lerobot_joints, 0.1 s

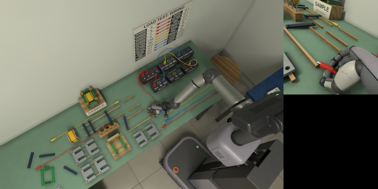R joints 92 16 42 96 -7 25 -17, 478 95 -2, -10 53 -84, 98 21 2, 4, tips 16 27 90, 15 50 92, 6 37 62, -8 34 55. Torso joints 796. Base. Camera 224 442 1329, 28 -28 -92, -68 -73 1
{"j1.pos": 91.6, "j2.pos": 15.8, "j3.pos": 41.6, "j4.pos": 95.9, "j5.pos": -6.9, "j6.pos": 24.9, "j7.pos": -17.0, "grip.pos": 5, "thumb_x.pos": 15.5, "thumb_y.pos": 27.1, "thumb_z.pos": 90.0, "index_x.pos": 15.4, "index_y.pos": 49.9, "index_z.pos": 91.8, "middle_x.pos": 5.7, "middle_y.pos": 36.9, "middle_z.pos": 61.8, "ring_x.pos": -8.1, "ring_y.pos": 34.1, "ring_z.pos": 55.5, "t1.pos": 796.0, "forward.pos": 0.0, "left.pos": 0.0, "turn_left.pos": 0.0}

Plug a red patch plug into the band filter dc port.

{"j1.pos": 91.4, "j2.pos": 15.8, "j3.pos": 41.7, "j4.pos": 95.7, "j5.pos": -7.0, "j6.pos": 24.9, "j7.pos": -17.0, "grip.pos": 2, "thumb_x.pos": 14.5, "thumb_y.pos": 29.1, "thumb_z.pos": 91.0, "index_x.pos": 14.4, "index_y.pos": 49.9, "index_z.pos": 91.8, "middle_x.pos": 5.7, "middle_y.pos": 36.1, "middle_z.pos": 61.6, "ring_x.pos": -8.1, "ring_y.pos": 34.1, "ring_z.pos": 55.6, "t1.pos": 795.9, "forward.pos": 0.0, "left.pos": 0.0, "turn_left.pos": 0.0}
